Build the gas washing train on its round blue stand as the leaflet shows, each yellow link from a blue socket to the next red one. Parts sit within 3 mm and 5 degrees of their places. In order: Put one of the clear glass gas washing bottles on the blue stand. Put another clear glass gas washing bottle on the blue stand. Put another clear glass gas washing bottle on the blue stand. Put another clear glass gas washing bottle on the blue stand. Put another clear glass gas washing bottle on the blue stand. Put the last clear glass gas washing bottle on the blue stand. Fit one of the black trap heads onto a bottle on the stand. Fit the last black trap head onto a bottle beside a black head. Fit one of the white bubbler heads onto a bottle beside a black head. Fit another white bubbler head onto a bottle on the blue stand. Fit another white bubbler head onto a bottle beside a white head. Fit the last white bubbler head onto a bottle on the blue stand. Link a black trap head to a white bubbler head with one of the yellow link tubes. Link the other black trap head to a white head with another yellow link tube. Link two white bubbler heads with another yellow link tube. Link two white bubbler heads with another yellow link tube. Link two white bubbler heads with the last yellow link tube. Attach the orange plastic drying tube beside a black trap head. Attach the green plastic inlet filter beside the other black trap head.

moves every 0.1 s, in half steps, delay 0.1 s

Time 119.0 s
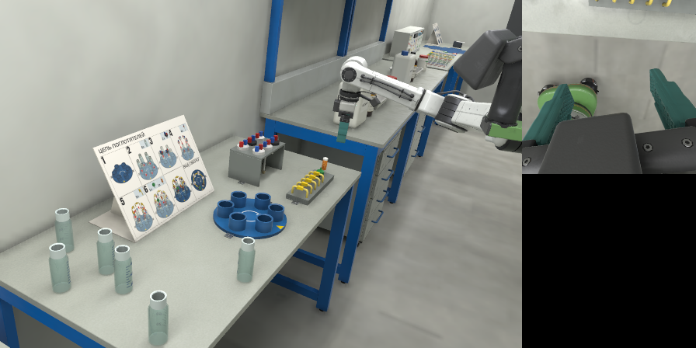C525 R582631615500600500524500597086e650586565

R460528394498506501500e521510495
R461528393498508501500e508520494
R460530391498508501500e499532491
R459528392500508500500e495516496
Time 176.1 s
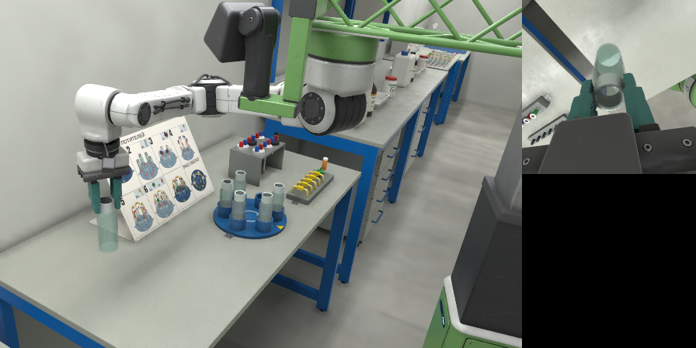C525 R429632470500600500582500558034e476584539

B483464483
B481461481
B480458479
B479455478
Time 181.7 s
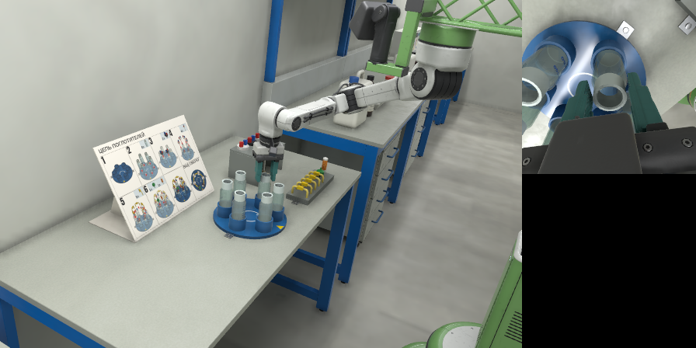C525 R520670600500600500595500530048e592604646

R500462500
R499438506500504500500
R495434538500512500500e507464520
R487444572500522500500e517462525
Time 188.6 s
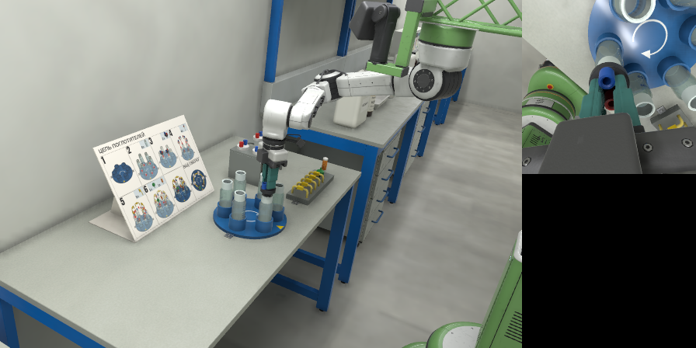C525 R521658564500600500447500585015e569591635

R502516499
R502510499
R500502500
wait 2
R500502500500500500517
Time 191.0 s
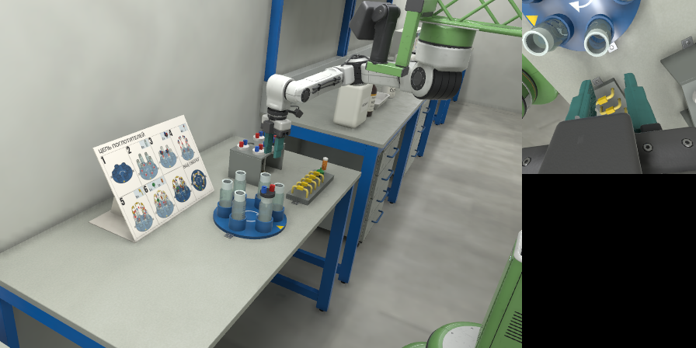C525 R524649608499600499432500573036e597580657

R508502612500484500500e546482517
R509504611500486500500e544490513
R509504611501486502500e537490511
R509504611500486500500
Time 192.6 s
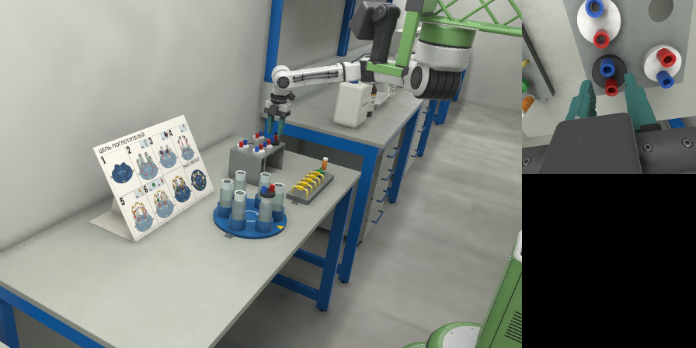C525 R529657683500600499412500547036e610579661

R500520500
R498538501502502499474e491516494
R500538500e489514495
R500522500
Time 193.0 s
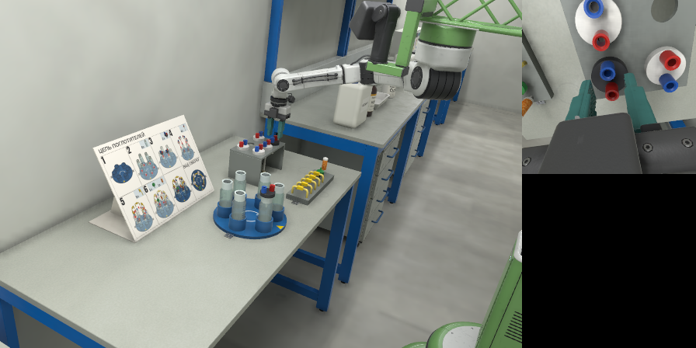C525 R529661684500600500412500547036e609581660

hold
hold
R500500500
hold
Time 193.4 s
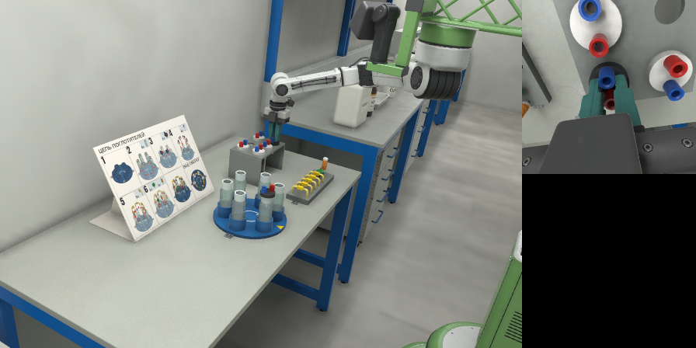C525 R529664684500600500412500547016e608582660

hold
R500474500
R499446498
R500414497
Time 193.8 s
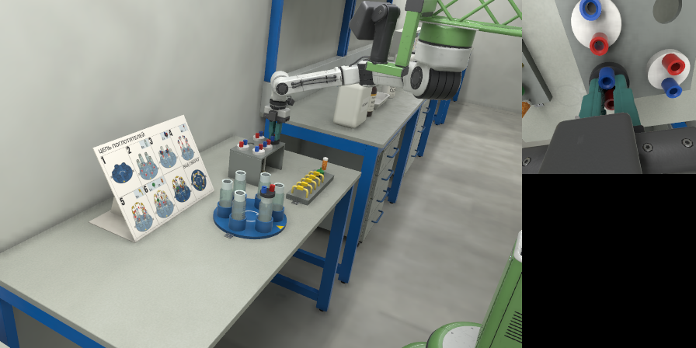C525 R529661684500600500412500547015e609581660

R501402492500496500500e517444510
R501408463498492501500e517442510
R500428427498488501500e520454508
R500458400500486500500e518474505
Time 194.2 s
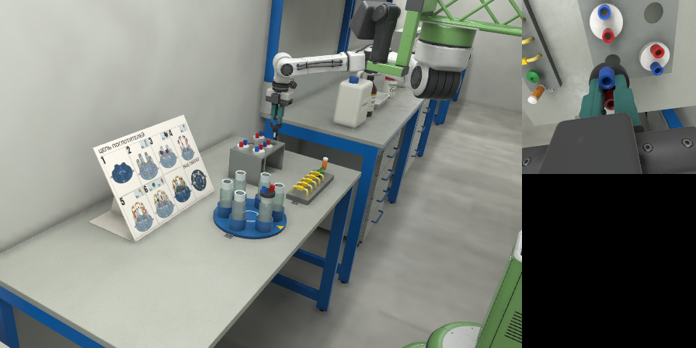C525 R529643678499600500410500544015e612571662

R504480387499484498500e514486502
R503496383499482498500e503496500
R503504383499482498500e494502499
R500502382500482500500e486500498
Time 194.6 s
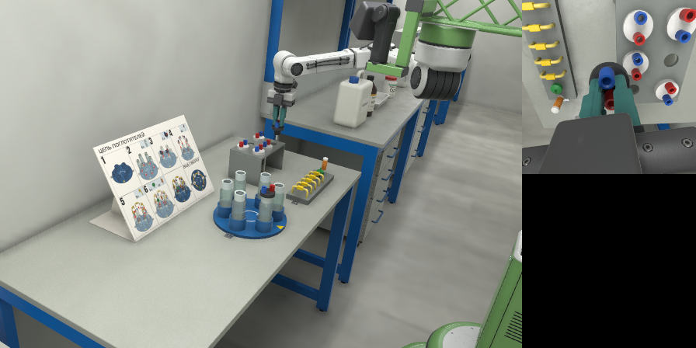C525 R530639655500600500406500533015e615567663

R500504382498482501500e480502497
R500504382498482501500
R502504381499482498500
R502504381499482498500
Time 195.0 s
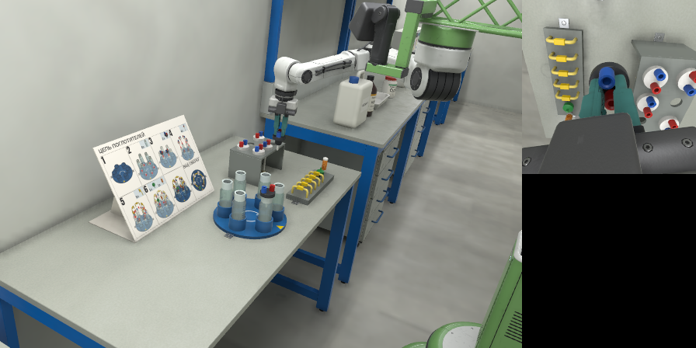C525 R530640634499600500403499522015e611567662

R502504384500484500500e448508485
R502504384500484500500e440504481
R500504382500482500500
R503508383498482501500
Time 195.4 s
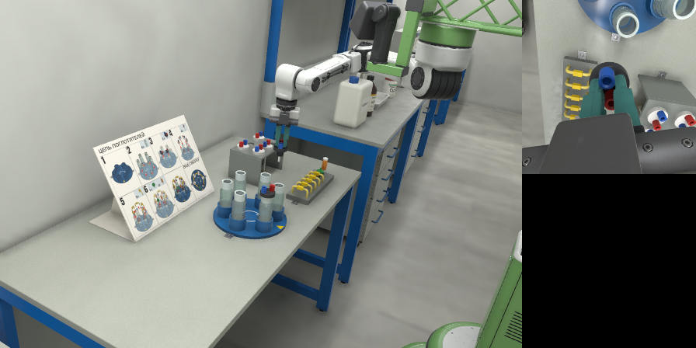C525 R531640610500600501401500510015e600569659

R502512388498484501500
R500522407500488500500
R499530430500490500500
R501522460
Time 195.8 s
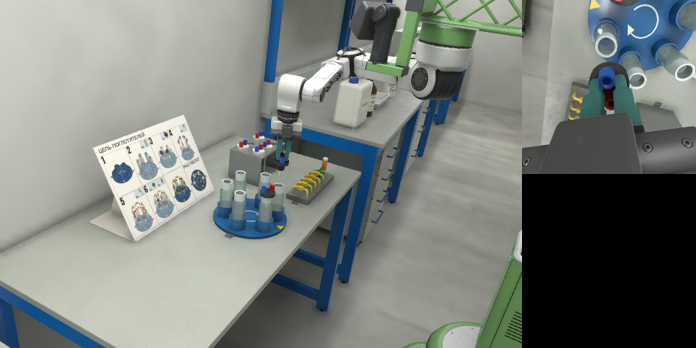C525 R531643587500600500400500499015e586573653

hold
R502500499
hold
hold
R500506500
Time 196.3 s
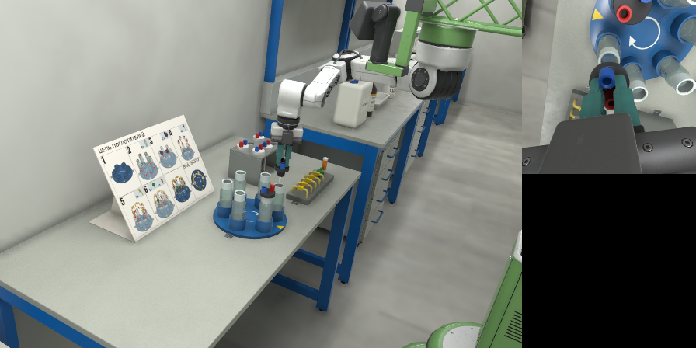C525 R531646582499600500400499497015e583576650

R498514501e500502500
R498528501e498510497
R498536501500500500500
R502540499
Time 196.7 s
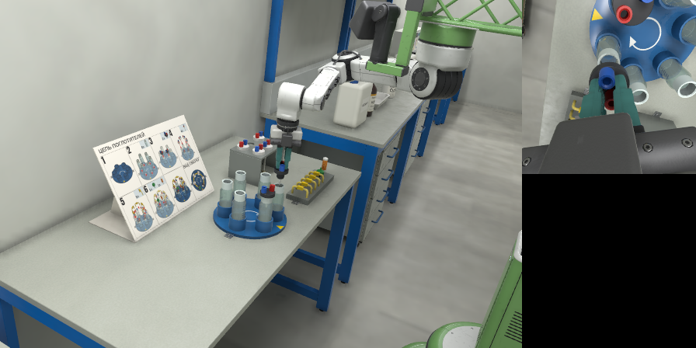C525 R531649582499600500400499496015e583577650

R500534500
R502532499
R500528500
R502522499
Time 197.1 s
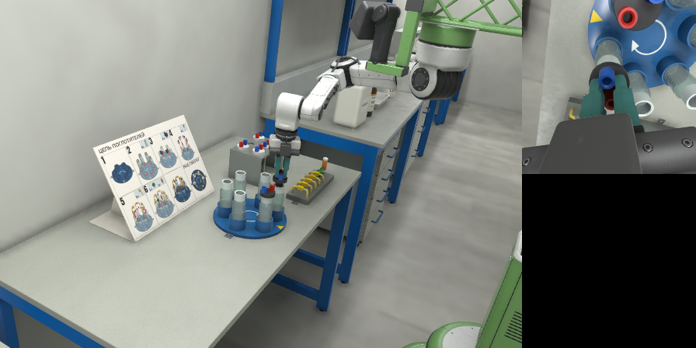C525 R531657582500600500400500497015e583582649

R500516500
hold
hold
R500504500500500500517
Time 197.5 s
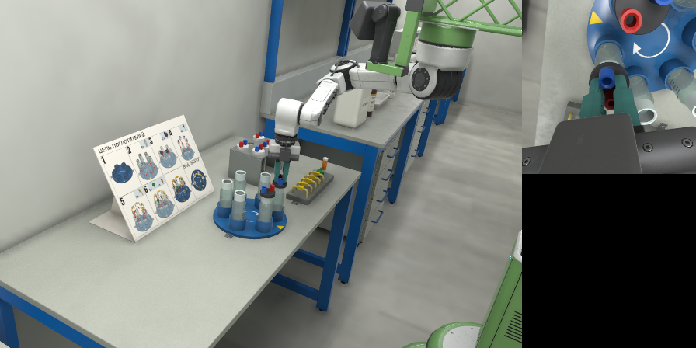C525 R531661582500600500400500496015e583584649

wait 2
R500502500
R500498500
R500492500500500500521
R501468502
R500444510500502500500
R497440541500508500500
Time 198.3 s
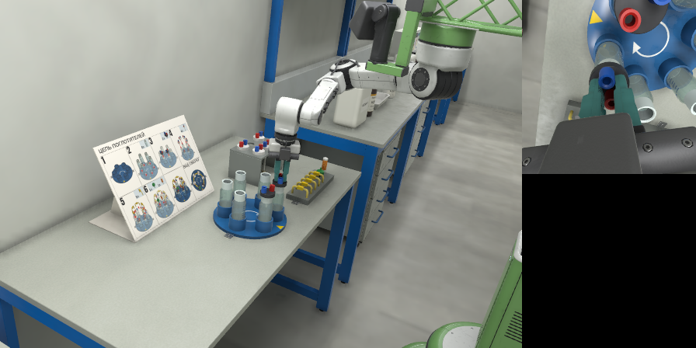C525 R531658582500600500400500496020e583583649

R492456576499512498500e545456532
R490476600499516498500
R488490608500520500500
R489500613500520500500
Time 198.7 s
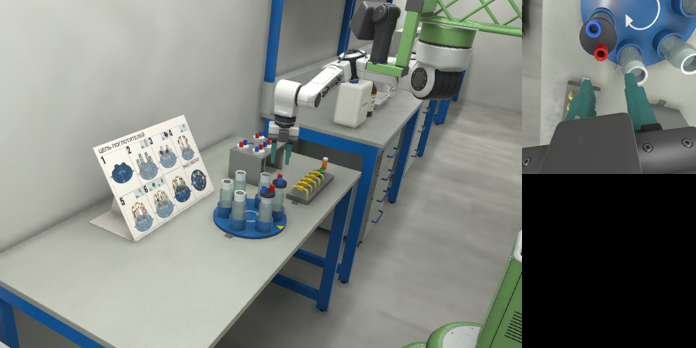C525 R530649596500600500400500504036e591575655

R487502614500520500500
R489504613500520500500
R489506613501520502500e535492512
R489506613501520502500
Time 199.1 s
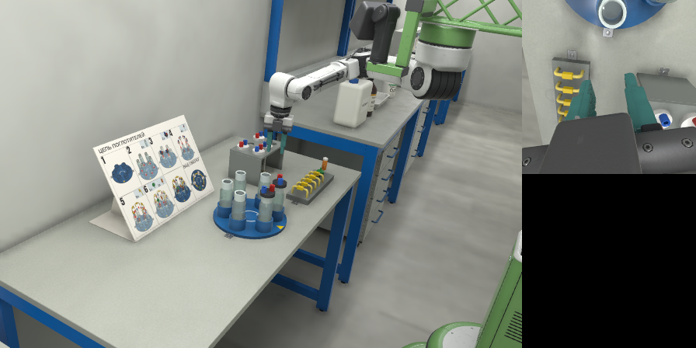C525 R527649616500600499401500517036e601574659

R489504613500520500500
R489506613500520500500
R487506614502520499500
R489508613503520500500e500500500
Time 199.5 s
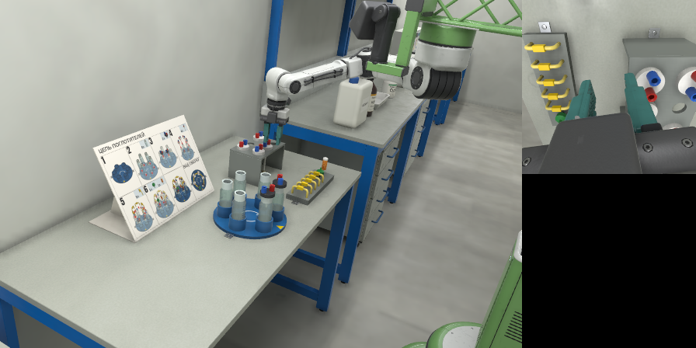C525 R524651643500600499406500533036e607574661

R488514608501520502500e496504498
R490524590500516500500e487514495
R493532566500510500500e485522493
R497522534e492516496
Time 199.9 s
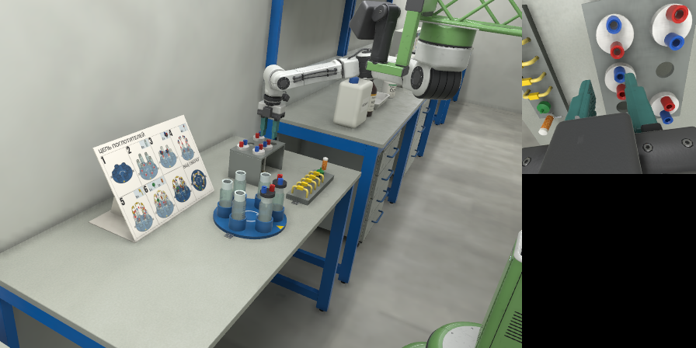C525 R522654665500600499411500545036e605575660

R501508512503502500500e497502500
hold
hold
hold
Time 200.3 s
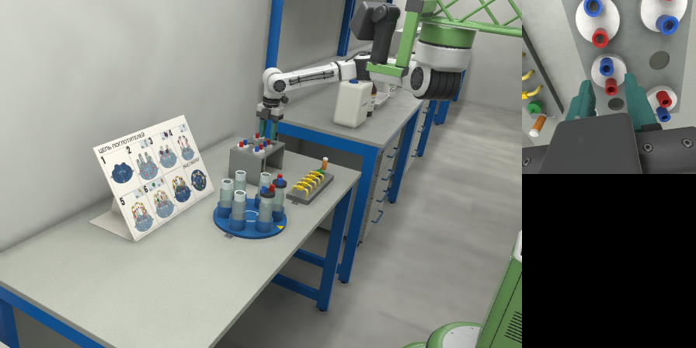C525 R521657669500600500412500547036e604577660

R500520500
R500538500500500500474
R499538498
R502522499
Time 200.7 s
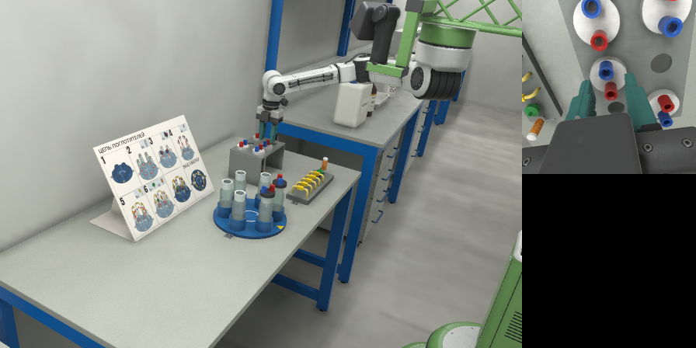C525 R521661669500600500412500547036e604579659

R500510500
hold
hold
hold
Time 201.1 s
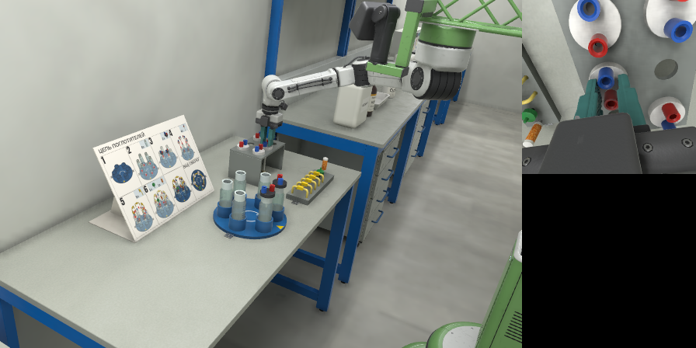C525 R521664669500600500412500547022e603581659

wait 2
R502498499500500500494
hold
R500498500
hold
R500494500
R500470500
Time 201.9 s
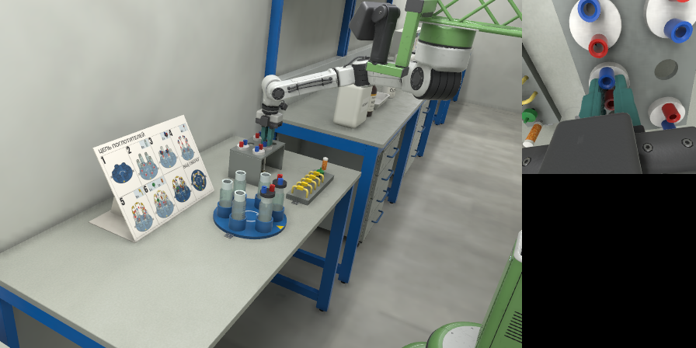C525 R521664669500600500412500547015e603581659

R500442500
R500410500e507446510
R502392499e510432510
R503380500e509430509
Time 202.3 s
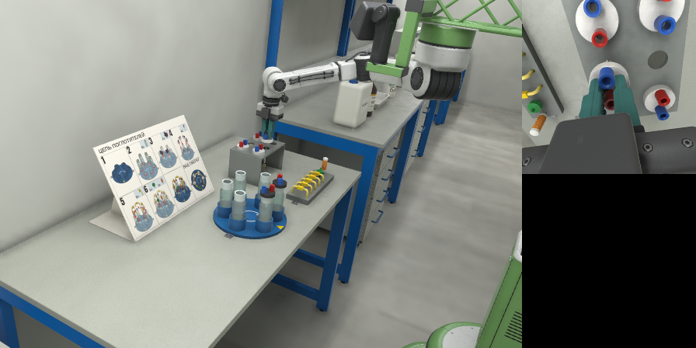C525 R521653669500600500412500547015e605575660

R500382497498498501500
R499390481498484501500e507442503
R500404461499468498500e502442499
R498436431499448498500e500456497
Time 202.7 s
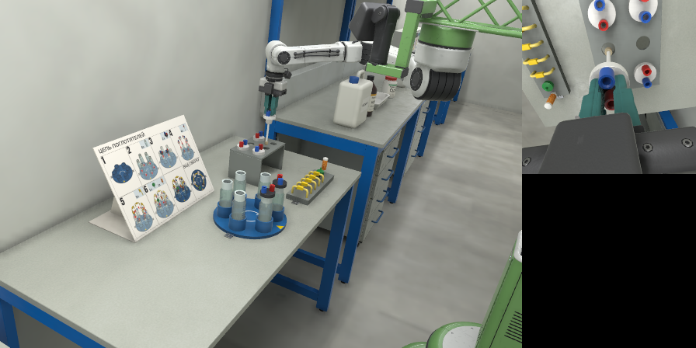C525 R521629668499600500410499544015e607562661

R497468405500434500500
R496488390500428500500
R497500387500428500500
R497508387500428500500e473504492
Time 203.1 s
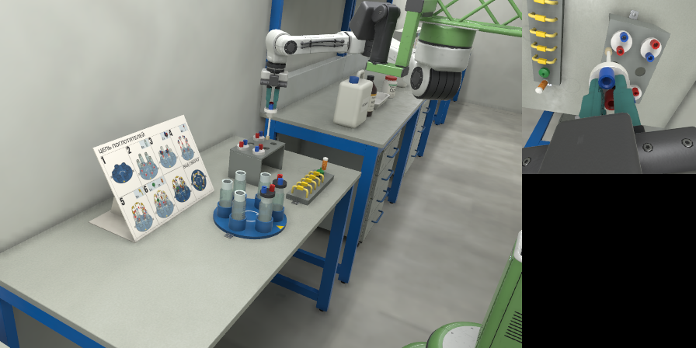C525 R521620650500600500400500502015e606556661

R497510387500428500500e466502490
R497510387499428498500e463506489
R497510387497428500500e459508487
R498514389500428500500e454506483
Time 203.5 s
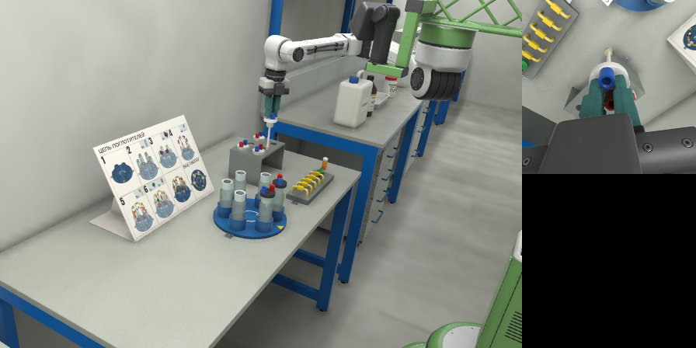C525 R520622627500600500412500452015e600557659

R497518392500432500500
R497526409500444500500
R499534432498460501500
R501524463498478501500
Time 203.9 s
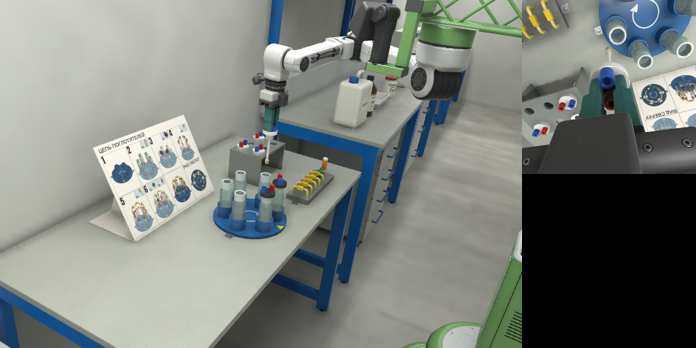C525 R520625607500600500441500419015e590560655

R500508486
hold
hold
R501506502
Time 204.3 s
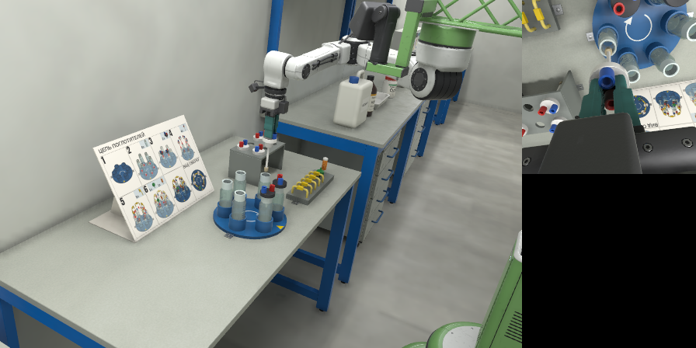C525 R520630600499600500453500412015e588562654

R500514500
R500526500
R500538500
R500558500e495532496
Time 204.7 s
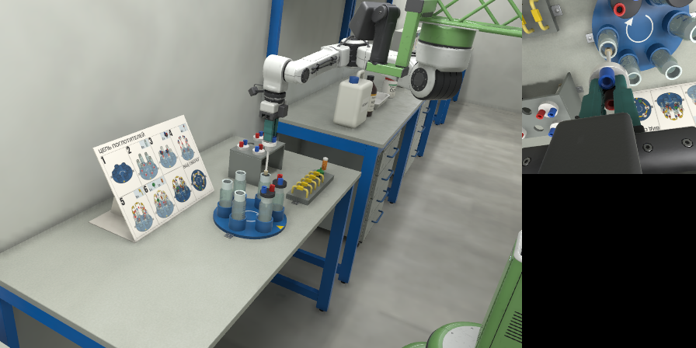C525 R520634600500600500453500412015e587564654

R500574500500498500500e494538495
R500580500e497544495
R500576500500500500500e495544493
R500560500
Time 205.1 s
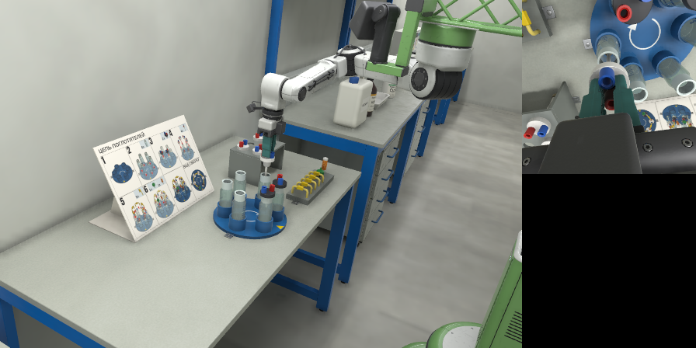C525 R520647600500600500453500412015e587572653

R500542500
R502532499
R500528500
R500522500
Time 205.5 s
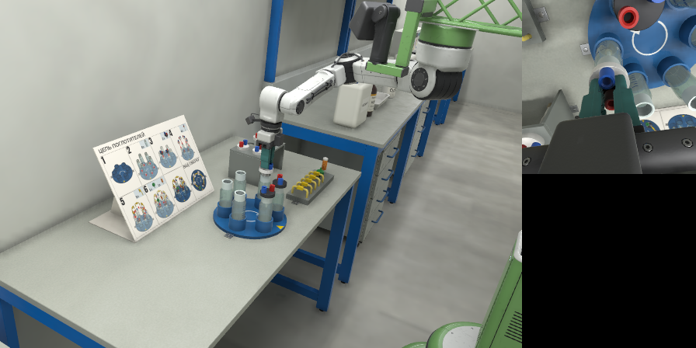C525 R520657600500600500453500412015e586578652

R500516500
R500508500
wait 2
R503502500500500500517
R500500500
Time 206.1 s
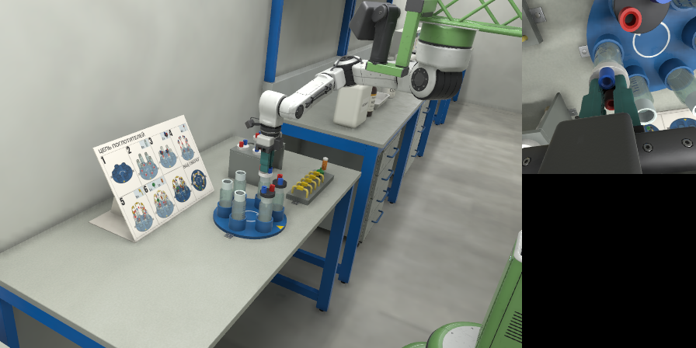C525 R520661600500600500453500412015e586581651

R500500500
hold
R501496502
R501488502500500500504
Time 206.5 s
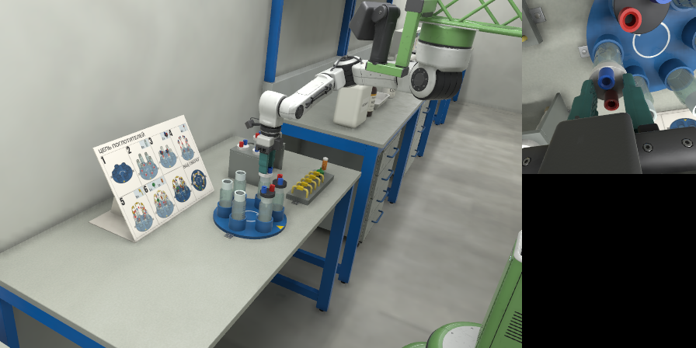C525 R520661600500600500453500412032e586581651

R501464502500502500500
R500444510500508500500
R498442543500522500500
R496456581500538500500
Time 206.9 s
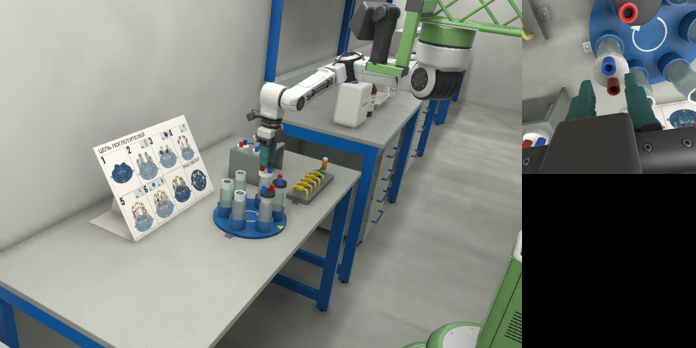C525 R520653602500600500450500414036e587577652

R494476607500550500500e542480522
R493492615500556500500e540488518
R492500618500558500500
R493504619500560500500
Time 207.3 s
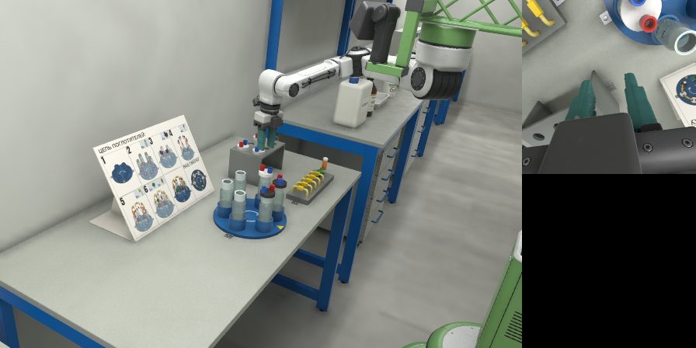C525 R518649624500600500422500437036e595573657

R495506618500560500500
R492506618500560500500e515506504
R492504618500560500500e504500502
R492504618502560499500
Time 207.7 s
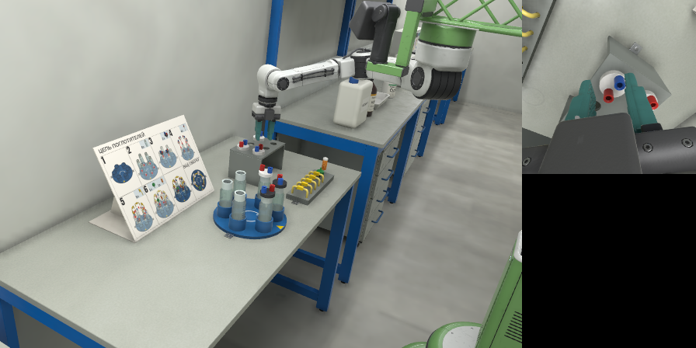C525 R516650649500600499403500476036e600575659

R494504617503560500500
R494506617501558502500
R494510617501558502500e470508489
R493514615500556500500
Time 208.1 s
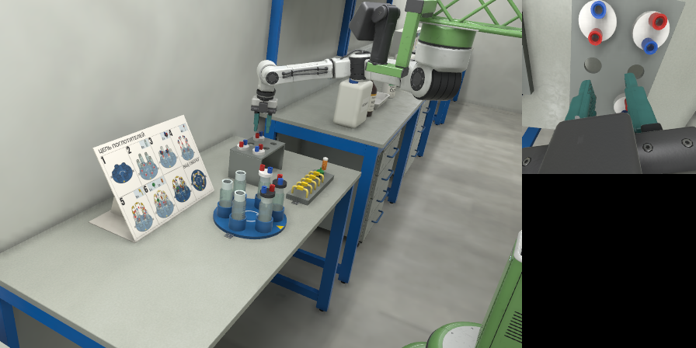C525 R515651670500600500401500513036e599576658

R493524595502546499500
R495532569502532499500
R495522538503516500500
R498508514
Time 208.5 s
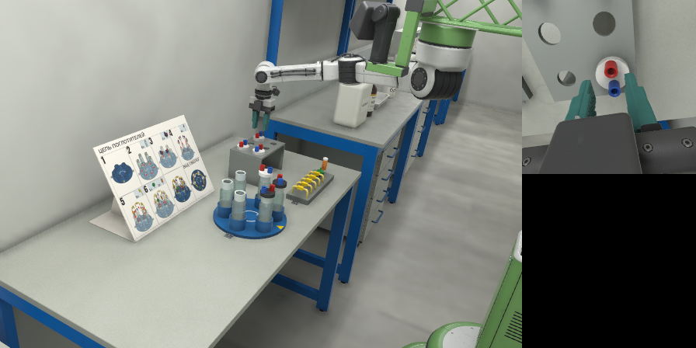C525 R513656691500600499412501547036e589580653

hold
hold
hold
hold
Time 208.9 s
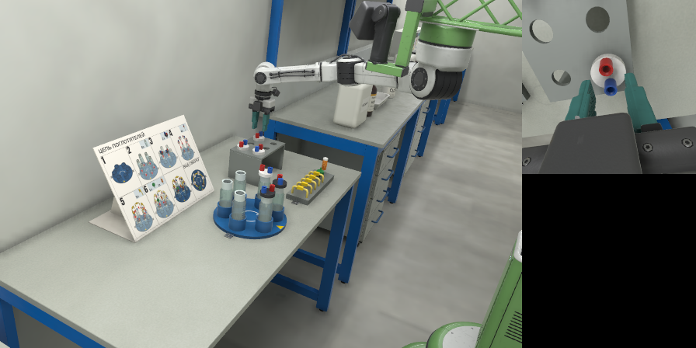C525 R513657692500600500412500547036e588581652

R502520499
R502538499500500500474
R500538500
R500522500
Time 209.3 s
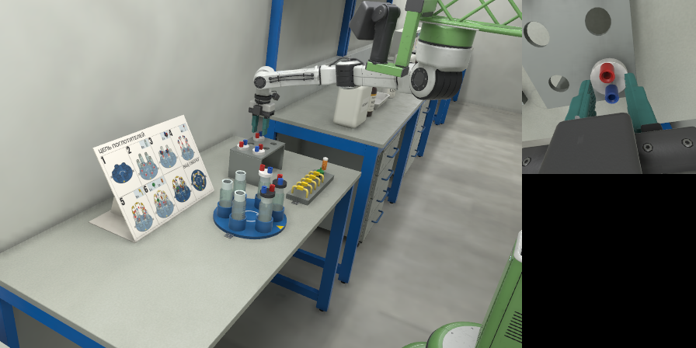C525 R513662692500600500412500547036e587583651

R500510500
hold
hold
hold
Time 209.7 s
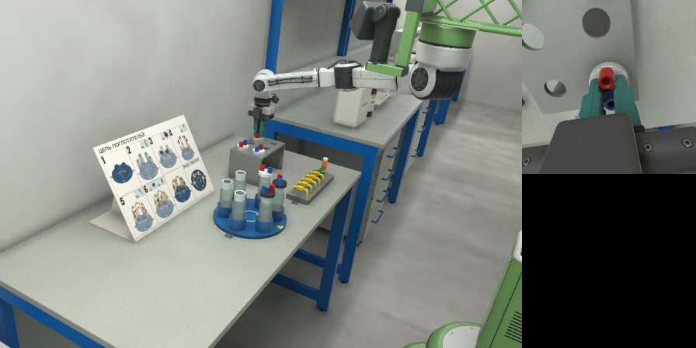C525 R513664692500600500412500547016e586585650

R500472500
R500442500500500500494e513464515
R500412500e521448519
R502396499e521440519
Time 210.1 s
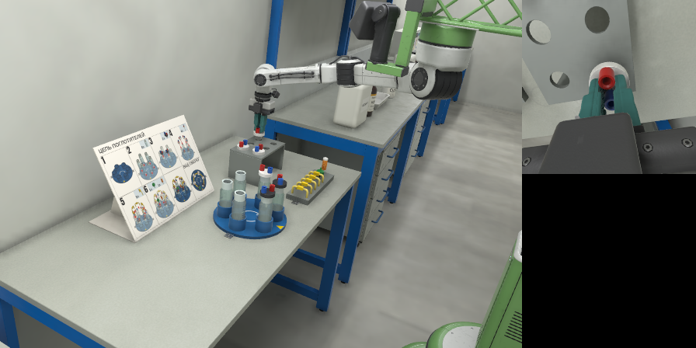C525 R513659692500600500412500547015e588582652

R502386499e514436517
R500386497e508436511
R496392488500498500500e509440509
R494400475500494500500
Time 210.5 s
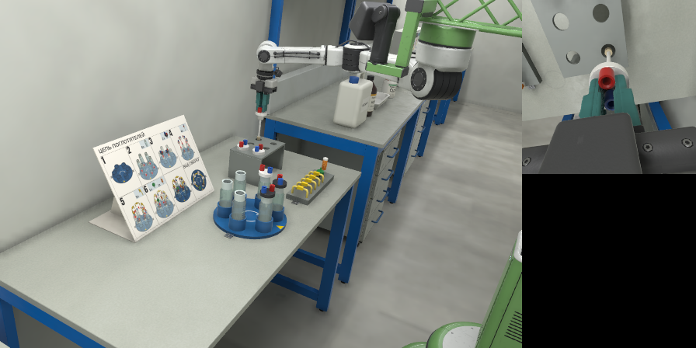C525 R513634691500600500412500547015e591569655

R487424443500490500500
R481454413499488498500
R477480394499488498500e506486501
R475494391498486501500e497490500
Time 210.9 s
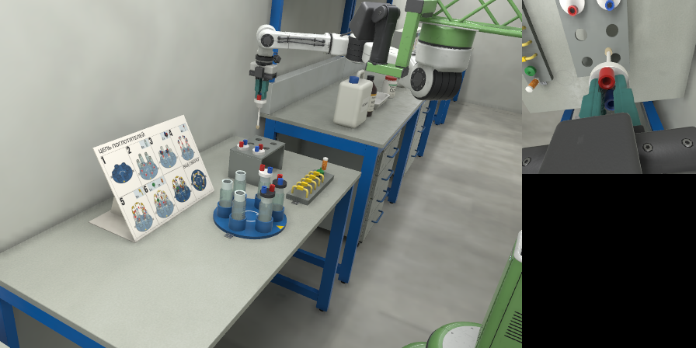C525 R510620678500600501409500541015e594560656

R473502389498484501500e492494496
R473506389498484501500e483498493
R473506389500486500500e475498488
R476506390499486498500e471504486
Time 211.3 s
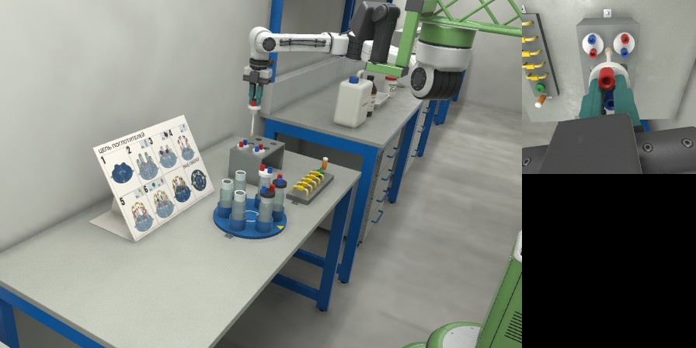C525 R506620658500600500405499532015e592559656

R473504389499484498500e466504483
R475504391500484500500e465500481
R475508391500486500500e456502475
R475504391498486501500e454504473
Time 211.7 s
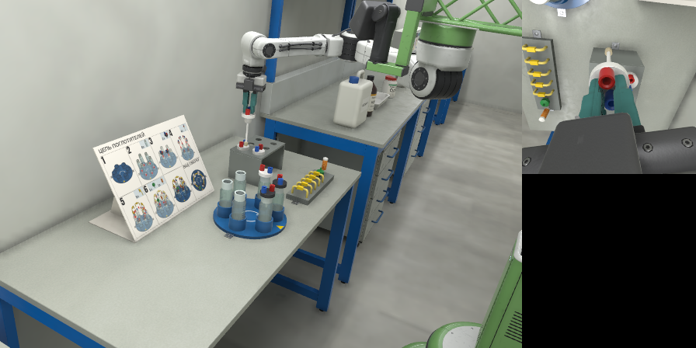C525 R500622632500600500402500520015e585559652

R473504389498484501500e448504468
R475504391500484500500e445502463
R475506391500486500500e444502459
R475506391500486500500e443502454
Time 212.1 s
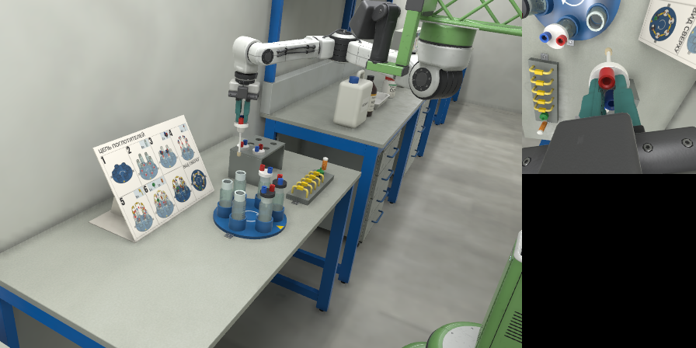C525 R495623609500600500400500509015e575560646

R475508391498486501500e444506451
R475514395498486501500
R481526413500488500500
R486532434500492500500
